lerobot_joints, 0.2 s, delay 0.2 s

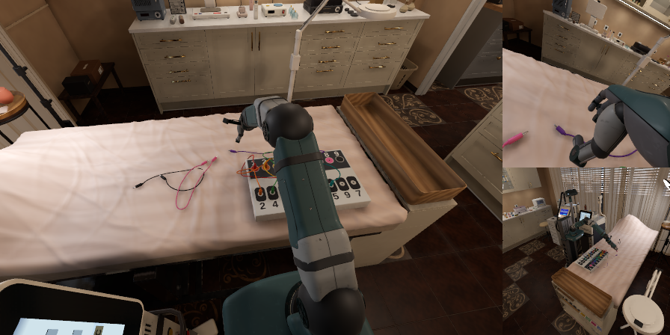R joints -2 52 76 12 28, 785 50 131, 10 29 -95, 94 -35 -1, 35, tips 15 12 111, 15 82 112, 6 44 74. Torso joints 620. Base. Head -12 49. Camera 16 157 798, 64 -14 -75, -21 -98 0
{"j1.pos": -1.6, "j2.pos": 51.7, "j3.pos": 76.0, "j4.pos": 12.2, "j5.pos": 28.0, "grip.pos": 37, "thumb_x.pos": 15.4, "thumb_y.pos": 12.4, "thumb_z.pos": 110.9, "index_x.pos": 14.9, "index_y.pos": 81.7, "index_z.pos": 112.0, "middle_x.pos": 6.4, "middle_y.pos": 43.8, "middle_z.pos": 74.0, "t1.pos": 620.0, "forward.pos": 0.0, "left.pos": 0.0, "turn_left.pos": 0.0, "pan.pos": -12.3, "tilt.pos": 48.9}

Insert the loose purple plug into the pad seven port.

{"j1.pos": -3.8, "j2.pos": 61.9, "j3.pos": 70.6, "j4.pos": 6.2, "j5.pos": 30.5, "grip.pos": 37, "thumb_x.pos": 14.9, "thumb_y.pos": 13.2, "thumb_z.pos": 111.5, "index_x.pos": 15.0, "index_y.pos": 82.2, "index_z.pos": 111.9, "middle_x.pos": 6.4, "middle_y.pos": 43.4, "middle_z.pos": 74.4, "t1.pos": 620.0, "forward.pos": 0.0, "left.pos": 0.0, "turn_left.pos": 0.0, "pan.pos": -12.3, "tilt.pos": 48.9}
